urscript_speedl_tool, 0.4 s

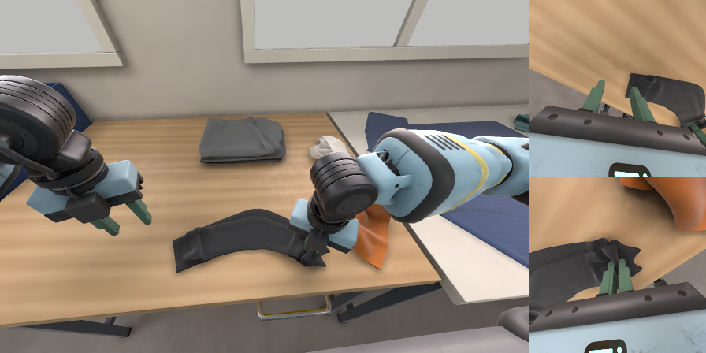R 105 393 164, 0 100 0, 90 0 -44, 5. L -254 298 170, 0 100 0, 92 0 39, 45. Base. Head -6 46. Camera 1213, 0 72 70, 100 0 0

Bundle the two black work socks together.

speedl(in_tool([0.000, -0.028, -0.065, -0.15, 0.00, -0.02]), a=5) # right
rq_move(248) # right
speedl(in_tool([0.000, 0.000, 0.000, 0.00, 0.00, 0.00]), a=5) # left
rq_move(151) # left
set_base([0.000, 0.000, 0.000])
set_head([0.00, 0.00])
